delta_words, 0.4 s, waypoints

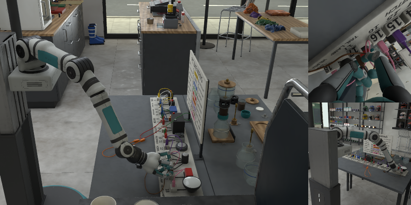R 95 970 1262, 84 54 12, 53 -84 5, 39, tips 0 28 99, 13 3 142, 16 21 108, -16 21 108, -11 2 141. Base. Camera 1022, 1 44 90, 100 -2 0

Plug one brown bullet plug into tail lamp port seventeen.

R left 1 down 7 away 1 ccw 4 close 1t500500500i487496494m500500500r500500501l511497495 B500500500
